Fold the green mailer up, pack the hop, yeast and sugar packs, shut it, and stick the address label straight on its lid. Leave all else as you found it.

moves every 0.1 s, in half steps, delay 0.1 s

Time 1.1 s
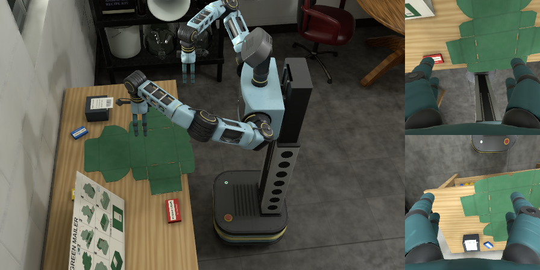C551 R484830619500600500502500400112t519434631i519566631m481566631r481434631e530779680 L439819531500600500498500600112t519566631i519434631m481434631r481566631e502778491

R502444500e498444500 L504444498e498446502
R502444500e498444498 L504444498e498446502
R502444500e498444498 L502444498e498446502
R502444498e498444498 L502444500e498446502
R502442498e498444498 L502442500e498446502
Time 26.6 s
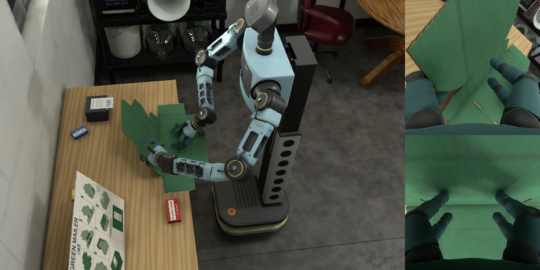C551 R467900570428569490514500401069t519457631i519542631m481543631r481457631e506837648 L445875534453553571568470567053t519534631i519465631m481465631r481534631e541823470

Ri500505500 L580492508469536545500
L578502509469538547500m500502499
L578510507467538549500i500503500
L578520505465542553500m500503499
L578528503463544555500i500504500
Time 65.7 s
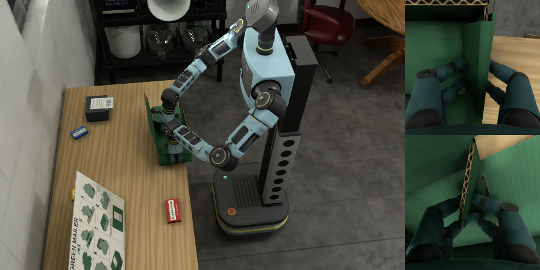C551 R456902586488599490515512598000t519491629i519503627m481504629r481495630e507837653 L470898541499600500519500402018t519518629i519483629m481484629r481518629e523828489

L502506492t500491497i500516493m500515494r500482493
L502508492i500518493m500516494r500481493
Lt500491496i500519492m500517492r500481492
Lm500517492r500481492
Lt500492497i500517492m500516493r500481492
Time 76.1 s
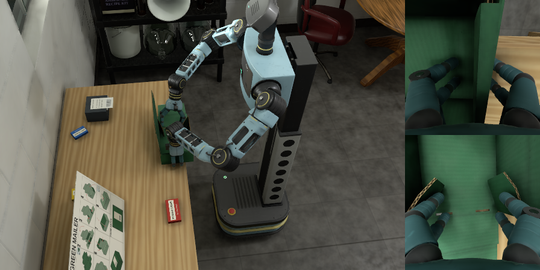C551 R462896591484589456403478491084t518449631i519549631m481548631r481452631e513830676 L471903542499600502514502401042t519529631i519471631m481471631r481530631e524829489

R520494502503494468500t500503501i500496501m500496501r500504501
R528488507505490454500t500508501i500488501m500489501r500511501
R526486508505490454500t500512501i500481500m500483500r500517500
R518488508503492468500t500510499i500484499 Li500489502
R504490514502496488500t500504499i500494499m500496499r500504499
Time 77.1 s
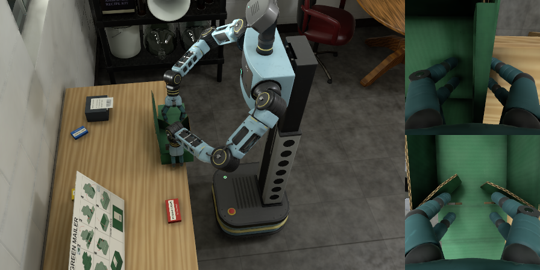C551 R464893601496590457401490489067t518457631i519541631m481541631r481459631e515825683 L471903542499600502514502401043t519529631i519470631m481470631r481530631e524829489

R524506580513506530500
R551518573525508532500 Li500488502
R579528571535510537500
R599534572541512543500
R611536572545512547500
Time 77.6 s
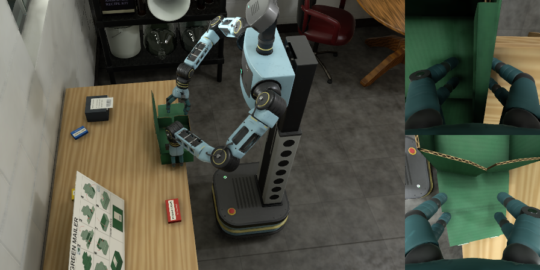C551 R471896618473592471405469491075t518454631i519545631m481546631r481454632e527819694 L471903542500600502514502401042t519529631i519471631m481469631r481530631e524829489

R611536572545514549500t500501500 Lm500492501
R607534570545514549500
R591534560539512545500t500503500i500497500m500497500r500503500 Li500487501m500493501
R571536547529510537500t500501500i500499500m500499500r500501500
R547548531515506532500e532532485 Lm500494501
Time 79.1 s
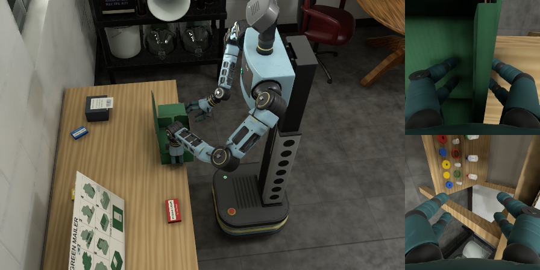C551 R483924634425566491435425490073t518455631i519545631m481545631r481455631e542833688 L471903542499600502514502401043t519529631i519470631m481469631r481530631e524829489

Lm500497501
hold
Lm500498501
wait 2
R500502500
Lm500498501
R498502500
hold
Lm500499501
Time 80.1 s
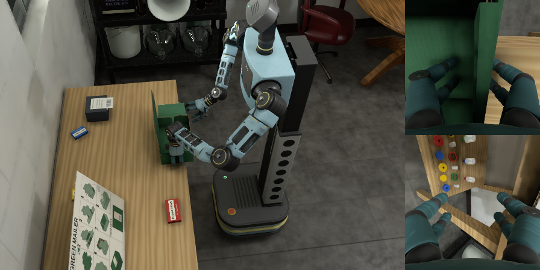C551 R481924633425565489435424491073t518455631i519545631m481545631r481455631e542833688 L471903542499600502514502401043t519529631i519470631m481469631r481530631e524829489

hold
hold
R500466504500500498500
R500432508502500494500e487452538
R500412506502500494500
R500412498502500494500 Lm500499500
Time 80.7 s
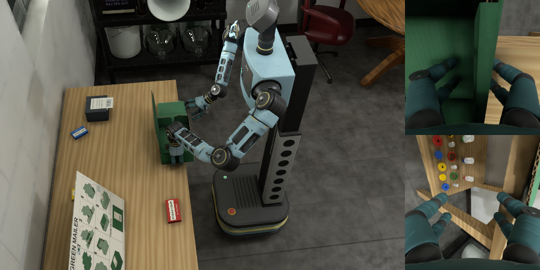C551 R482916634427567489434426490073t518455631i519545631m481545631r481455631e540827693 L471903542499600502514502401043t519529631i519470631m481469631r481530631e524829489

R500416488500500494500 Li500488501
R500416480500500494500
R499418468502500494500 Lm500500501
R501420458502500494500i500502499
R501426446502500494500i500503499 Li500494502
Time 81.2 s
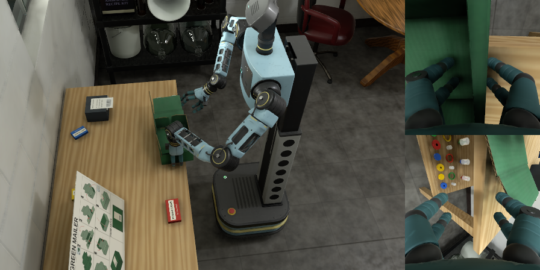C551 R482900630430570490430429490071t518455631i519542631m481545631r481455631e538820697 L470903542499600502514502401048t519529631i519465631m481470631r481530631e524829489

R501434438502500494500i500504499 Li500495502
R501442434500500494500i500506500 Li500496501
R503452430500500494500e479534470 Li500498501
R504458416500500494500i500507500 L506516498i500499501
R508464408502500492500 Li500500501
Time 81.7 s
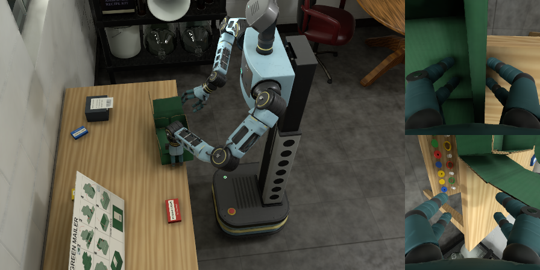C551 R482888617433573490427432490073t518455631i519545631m481545631r481455631e535825693 L470903542499600502514502401048t519529631i519465632m481470631r481530631e524829489

R509474426i500505499 Li500501501m500499500
hold
Li500502501
Ri500501500 Li500504500
hold
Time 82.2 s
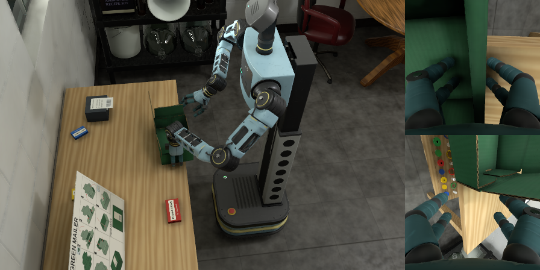C551 R483885608435575491425434489077t518455631i519549630m481545631r481455631e533831687 L470903542499600503514503401048t519529631i519465631m481470631r481530631e524829489

Ri500499501 Li500505500
Li500506501
Ri500498501 Li500507501
R502500496i500498500
Ri500497500 Li500508501
Li500509501
Ri500497500 Li500509500
Ri500497500 Li500510500m500497500
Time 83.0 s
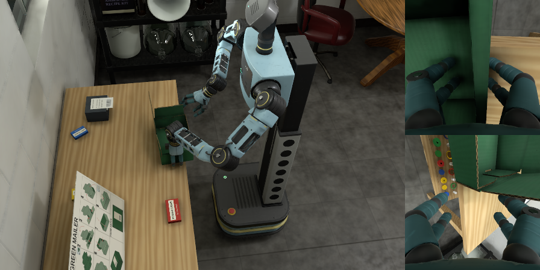C551 R483885608435575491425434489074t518455631i519546631m481545631r481455631e533832687 L470903543500600503514503401046t519529631i519467631m481471631r481530631e524829489

Ri500497500 Li500510500m500497501
Ri500497500 Li500511500
R492498496502484498500t500503500i500496500m500497500r500503500 Li500511500m500497501
R474494496504454494500t500501500i500498500m500499500r500501500 Li500512500
R458490495508426490500t500503500i500496500m500497500r500503500
R450488495508410486500t500501500i500499500m500500499r500500499 Li500513499
R446486495508404486500t500503500i500496500m500496500r500503500 Li500513499m500496500
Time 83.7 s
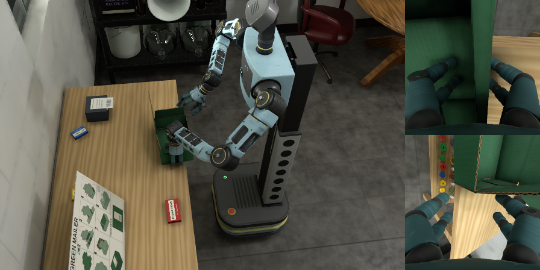C551 R479884608444579474430439463067t518458631i519541631m481543631r481457631e529822693 L470903543499600503514503401045t519529631i519468631m481470631r481530631e524829489

R444486493508402486500t501500500i500501500m500499500r500501500 Li500513499
R442486487506402490500t500501500 Li500513499
R442492479502402494500 Li500513499
R441496471500402496500m500499500r500501500
R443502465498402498500i500504501 Lm500498501
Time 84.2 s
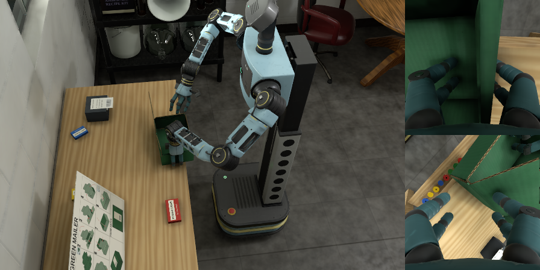C551 R468883606477584450465445424063t519459631i519538631m481541631r481459631e518812694 L470903543500600503514503401043t519529631i519470631m481469631r481530631e524829489

R447506459496402500500t500501500i500503501r500502500
R453508457496406500500m500499500r500501500 Lm500499501
R465512451506422500500t500503500i500496500m500496500r500504500
R485518442522446502500t500510499i500484498m500485498r500515498
R501526442544470507500t500518497i500473494m500473495r500526495e432502415
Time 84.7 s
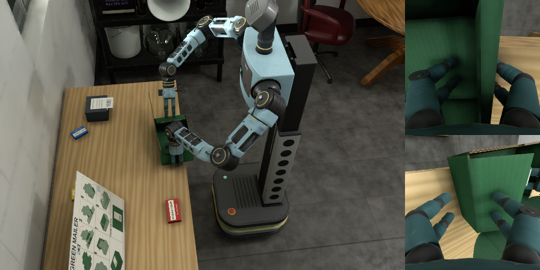C551 R460885598508584447513446417056t519463631i519535631m481536631r481464631e505816680 L470903543499600503514503401043t519529631i519470631m481469631r481530631e524829489

R507532452564486513500t500527493i500462487m500461487r500539487
R505534470572494517500t500498501i500505501m500505501r500495501
R504536482566498517500t500489503i500518504m500517504r500486503 Lm500499500
R502542488554500513500t500488504i500523506m500522506r500485504
R500540498540502509500t500497501i500515503m500515503r500494502 Lm500497501
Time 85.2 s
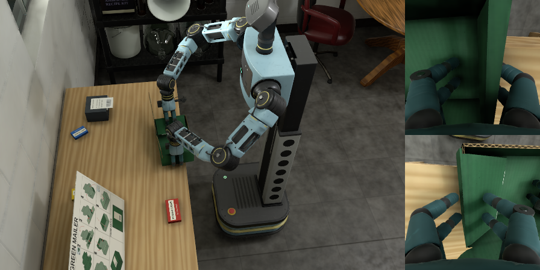C551 R460892592503599486522486403046t519468631i519531631m481531631r481469631e493815664 L471903543499600503514503401041t519529631i519472631m481471631r481530631e524829489

R500534504526502508500t500504499i500495500m500495500r500505499 Li500508500m500496501
R500528506516500506500t500507499i500485498m500485498r500512498
R500524506510500504500t500506499 Li500508500
R498520506508500502500t500504499i500489498m500488498 Li500507500
R498514508t500504499i500491498m500490498r500506499 Lm500496501
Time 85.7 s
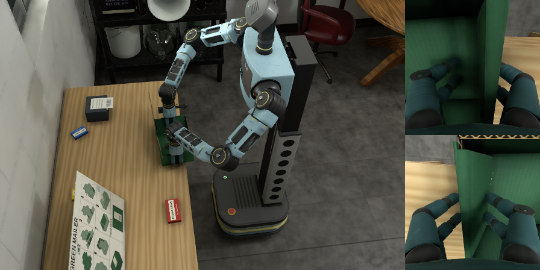C551 R460897593500600499522499402032t519475630i519524630m481523630r481478630e492817658 L471903543500600503514503401041t519529631i519472631m481471631r481530631e524829489

R500510508t500504500i500492499 Li500507500
R500506508t500505500i500493499m500492499r500505500 Li500506500m500496501
R498506510i500492498m500491498r500505499 Lm500496501
R498506512t500504499i500491498m500490498r500505499 Lm500496501
R498508514t500503499i500489497m500489497r500506498 Li500506500
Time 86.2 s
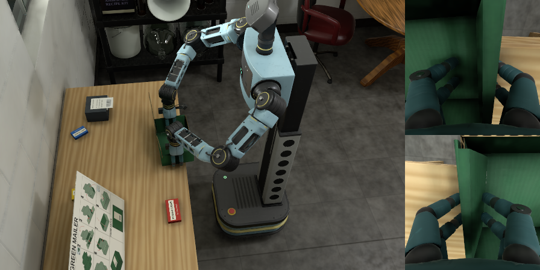C551 R460898594500600499522500402023t519481630i519520630m481520630r481483629e492817658 L471903542499600503514503401042t519529631i519471631m481470631r481530631e524829489

R496508516t500503499i500489497m500488497r500507498
R496508518t500503499i500487496m500487496r500508497
R496510520t500503499i500486496m500486495r500509497
Rt500503499i500484495m500484495r500509497
Rt500503499i500483494m500483494r500510496 Lm500498500
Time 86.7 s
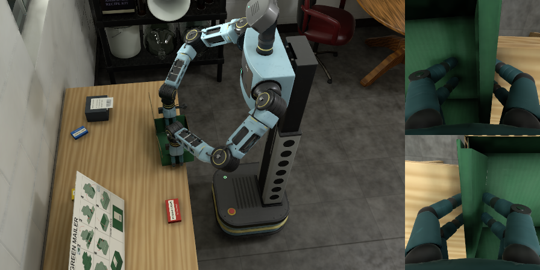C551 R460898594500600499522499402020t519484628i519521630m481521630r481485629e493817659 L471903542499600503514503401044t519529631i519469631m481468631r481530631e524829489

Rt500504498i500482493m500481493r500511495
Rt500504498i500480493m500480492r500512495
Rt500505498i500479492m500479492r500513494 Li500509499m500501500
Rt500506498i500478492m500478491r500514494
Ri500477491m500477491r500515493
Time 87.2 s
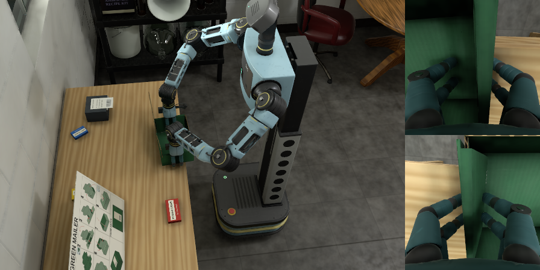C551 R460898595500600499522499402019t519485628i519520630m481520630r481486628e493817659 L471903542499600503514503401044t519529631i519469631m481468631r481530631e524829489

Rt500507497i500476490m500476490r500517492 Lm500501500
Ri500475490m500474489 Li500509499m500502500
Rt500508497i500474489m500473488r500519491 Li500510500
Rt500509496i500473488m500472487r500520490 Lm500502501
Ri500472487m500471487
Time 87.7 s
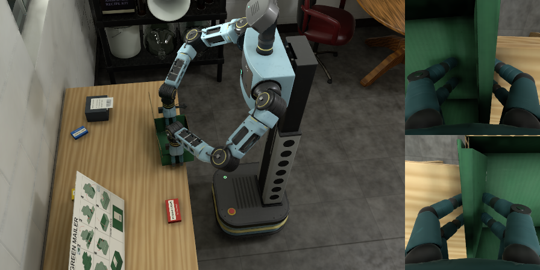C551 R460898595500600498522499402018t519486628i519520630m481520630r481486628e493817660 L471903543499600503514503401044t519529631i519469631m481468631r481530631e524829489

Rt500510496i500471487m500470486r500521489 Lm500503501
Rt500510495i500470486m500470485r500522488
Rt500510496i500475488m500474487r500522488 Lm500503500
Rt500513495i500476488m500475487r500524487
Ri500474487m500474486r500525486
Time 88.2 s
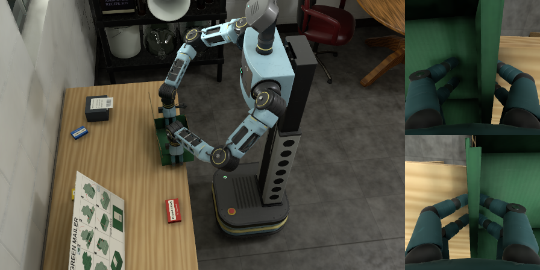C551 R459899596500600500521500402003t519491626i519511627m481511628r481492626e493817660 L471903543499600503514503401042t519529631i519471631m481470631r481530631e524829489

Rt500513494i500473485m500473485r500525485
Rt500513493i500471483m500471483r500526484
Ri500473484m500473484r500524485
R500502504t500506497i500487494m500487494r500512494
R500500502t500499500i500501500m500501500r500499500 Lt500502500i500507499m500501500r500501500
R500498500t500497500i500503500m500503500r500498500 L504508494
R500492498t500500499i500499500m500499500r500500499 L504498492t500499500m500503500r500499500
R500472496500498500500t500499500i500500499m500500499r500499500 L506490492494498498500t500497500m500505499r500495500
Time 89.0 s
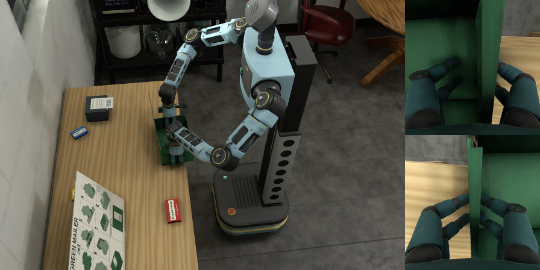C551 R459899596500600500521500402008t519490626i519514629m481514629r481490627e493817659 L471903543499600502514502401043t519531631i519471631m481470631r481530631e524829489

R502442496t500498501i500501500m500501500r500498501 L506484492496496498500t500492499i500511498m500513498r500488498
R504418496t500491503i500507501m500507501r500490502 L508482492496494500500t500485496i500519493m500524493r500477493
R504406498t500491504i500507502m500507502r500489503e488460516 L508484494498492500500t500479493i500527488m500531488r500470488
R504420492t500492503e486466504 L506488494498492500500t500501502i500493503m500496502r500504502
R508444480m500502501 L506490494500492500500t500506504i500489505m500489505r500510504
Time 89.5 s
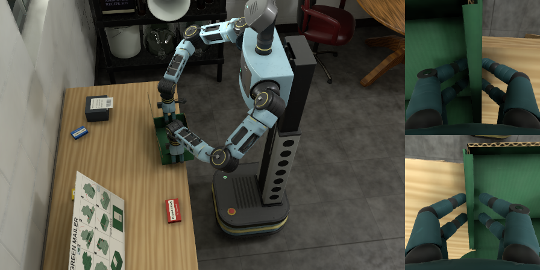C551 R459886595499600500522500403022t519481630i519520630m481520630r481481630e491811663 L472900541500600500518500402005t519514627i519492625m481491626r481512627e524828488

R509472470m500501500 L504492494500494500500t500507504i500486506m500487505r500510505
R509494466i500501501m500501501 L504494494500494500500t500500501i500497502m500497502r500502502
R509514472t500499501i500502501m500502501r500499501 L504496496t500496500i500502501m500502501r500497501
R506530484t500498501 L504496498t500495499i500508498m500507499r500493498
R506530492m500501500 Lt500499500i500502500m500501500r500498500
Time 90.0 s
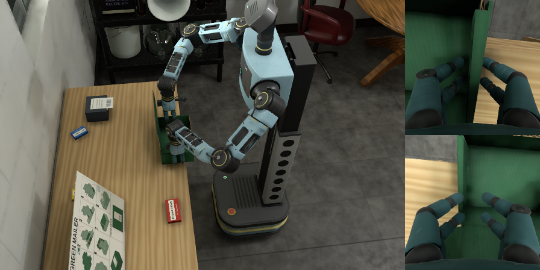C551 R460882590500600500522500403028t519478631i519522631m481522631r481478631e490811659 L472899540500600500521500402021t519518631i519481631m481481631r481519631e525828487

Rt500499500r500499500 Lt500495498i500509497m500508497r500491497
Lt500500501i500500501m500500501r500500501
Lt500497501i500503501m500503501r500496501
R502516502 Lt500497501i500502501m500498501r500498501
Lt500495500i500504500m500498500r500496500
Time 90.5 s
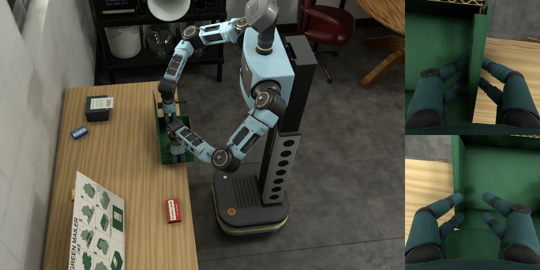C551 R461884589500600501522501403028t518478630i519523631m481523631r481478631e489811657 L472899540500600500522500402012t519515631i519487631m481485631r481514631e525828487

Rt500498502 Lt500494500i500505500r500495500
Lt500499500i500499500r500495500
Rr500498501 Li500499500r500495500
Rt500497502 Li500500499r500495500
Lt499490496i500514494m500512496r500489495
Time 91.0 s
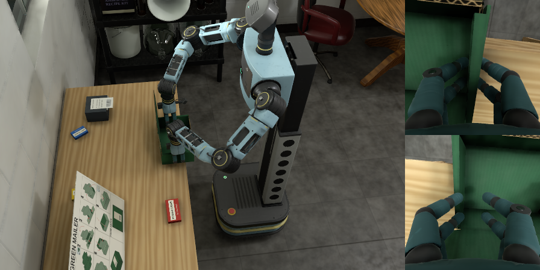C551 R461884589500600501522501403028t518478630i519523631m481523631r481478631e489811657 L472899540500600500522500402009t519512632i519487632m481483631r481509631e525828487

Lt499480490i500529485m500527487r500475484
Rt500497502 Lt500473484i500539473m500537476r500464471
Lt500474484i500538472m500536476
Rt500496502
Rr500498500
Rt500496503
hold
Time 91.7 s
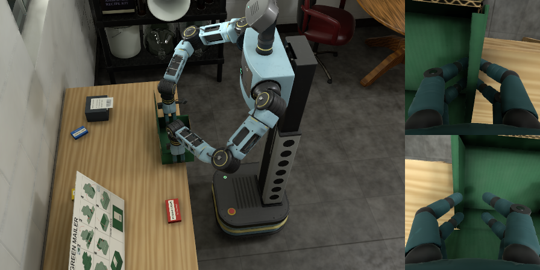C551 R461884589500600501522501403029t519478631i519523631m481523631r481477631e489811657 L472899540500600500522500402003t518509630i519490630m481487630r481506630e525828487

hold
Rr500501500
Rr500501500
R502510502 L500498502500502500500
R500492502t501496501 L500498502500508500500
R494474502496502500500 L496498502500514500500
R478464500496508502500t500497500 L488498500500514500500
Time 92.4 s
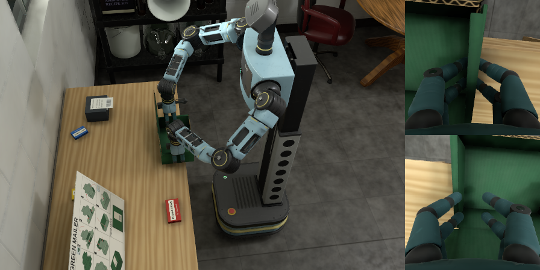C551 R460883589500600501522501402032t519475633i519523631m481523631r481477631e489811658 L472899540500600500518500402003t518508630i519490630m481487630r481506630e525828487

R464458499498512502500t500500499 L478498498500510500500
R458466497500516502500t499502499 L466498495
R460476495500514500500t500503499 L456498493500504502500
R472486497 L448498491
L450500493
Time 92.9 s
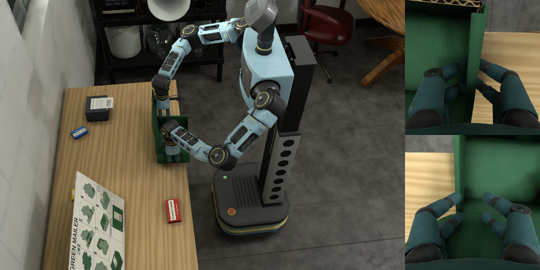C551 R453876589500600500514500401030t519476631i519523631m481523631r481477631e488809656 L465899539500600500513500401003t518509630i519490630m481487630r481506630e521827490

L460498495
R502498500 L472498499t500483491i500527484m500525486r500476484
L486498498t500496498i500507497m500506497r500494497
L494498500500500500500t500502500i500498500m500498500r500502500
Lt500503500i500496500m500497500r500503500
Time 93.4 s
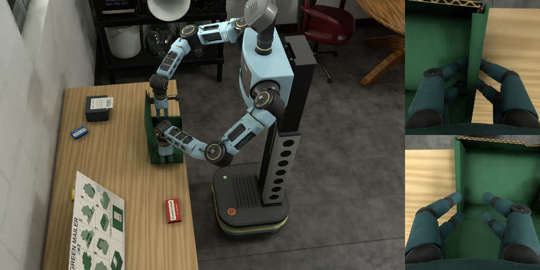C551 R452876589500600500513500401030t519477631i519523631m481523631r481477631e488808655 L459899538500600500513500401006t518510630i519488631m481485630r481507631e518826493

Lt500506500i500494500m500494500r500509500
Lt500509500i500492500m500491500r500513500
Li500494500r500510500
Lt500504501m500499501
Lt500504501i500496500m500500501r500504500
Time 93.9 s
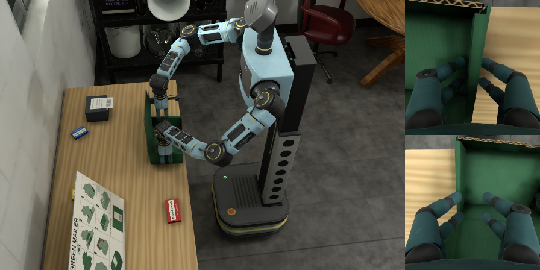C551 R452876589500600500513500401030t519477631i519523631m481523631r481477631e488809655 L459898538500600500513500401023t518520631i519480631m481477630r481519631e518826493

hold
Lt500502500
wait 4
L504498500
R504498502 L506498498
hold
hold
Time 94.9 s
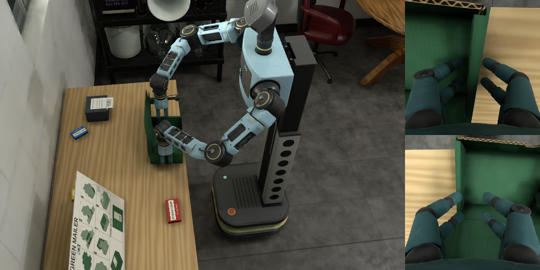C551 R452876589500600500513500401030t519477631i519523631m481523631r481477631e488808656 L459898538500600500513500401029t518523631i519477631m481477631r481522631e519826493

R502498502
hold
hold
R503488534 L500462502500506500500t500502500i500498500m500498500r500502500
R503478564 L500426504500510500500t500503500i500497500m500497500r500504500e488470482
R502470582 L498400504500512500500
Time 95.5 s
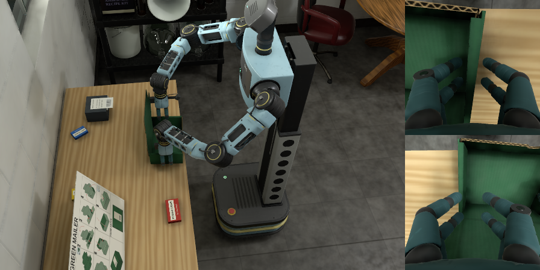C551 R452875593500600500513500401030t519477631i519523631m481523631r481477631e489808659 L459894538500600500511500401032t518524631i519476631m481476631r481524631e518825491

R502470580 L500398502t500503500i500497500m500497500r500504500
R501472576e519476560 L504418490500498500500r500502500
R501474572 L507442472500484500500t500504500i500496500m500496500r500504500
R503472574 L517468446500464498500
R503472576 L523482426500446498500t500504500i500495500m500495500r500505500
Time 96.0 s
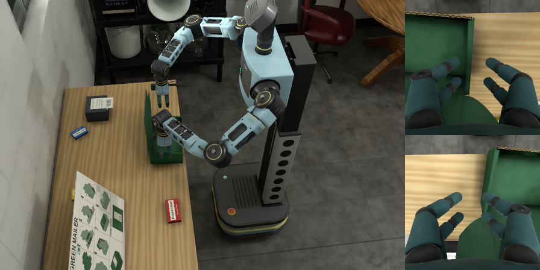C551 R452869608500600500513500401030t519477631i519523631m481523631r481477631e493803673 L459879535500600500515500401041t518529631i519472631m481472631r481528631e518819485

R504470582 L526492417498438498500t500503500
R504468584 L526496415498436498500t500505500i500495500m500495500r500505500
R503472574 L526502413498436500500
R501478558 L526506411496434500500t500505500i500495500m500495500r500505500
R503488534 L522508414496436502500t500503500
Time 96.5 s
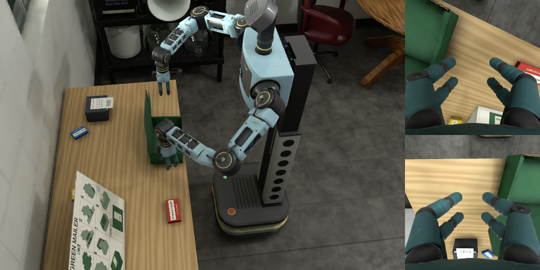C551 R453864624500600500513500401030t519477631i519523631m481523631r481477631e500800684 L464878518501600499556499417053t518535631i519466631m481466631r481534631e527819475

R502494516 L520510416496438502500t500504500i500495500m500495500r500504500
L520512420496442502500i500497500r500503500
L519512422498442502500t500504500i500495500m500495500r500505500
L518514420498440502500
R502498500 L516516416498438504500t500505500i500495500m500495500r500505500
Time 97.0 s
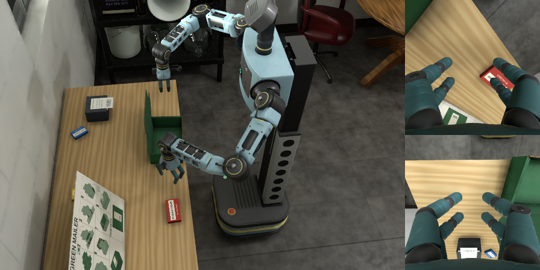C551 R453863626500600500513500401030t519477631i519523631m481523631r481477631e501799685 L467881501500600498585499448064t518540631i519460631m481460631r481540631e536817469

L516518416498440504500
L514518418498442504500t500505500i500495500m500495500r500505500
L512520418500440502500
L510520416502438500500t500505500i500495500m500495500r500505500e520490486
L508520412504436500500i500496500r500504500
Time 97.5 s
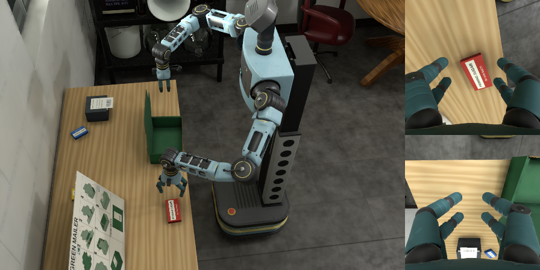C551 R453863626500600500513500401030t519477631i519523631m481523631r481477631e501799685 L470885484499600498599500488076t518546631i519454631m481454631r481546631e542816465

L506520416504438500500
L507514440504456500500
L505508468502474500500
L504502488
hold
